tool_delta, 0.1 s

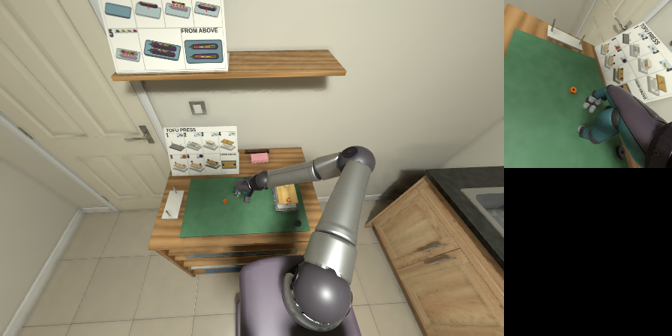R -51 841 499, 0 100 -1, -86 0 52, 35, tips 15 22 125, 24 72 126, 6 72 125, -10 40 66, -22 39 59. Base. Camera 934, 0 77 63, 100 0 0

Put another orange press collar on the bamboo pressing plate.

R526558515500500500500t500499500i500499500m500500500r500500500l500500500
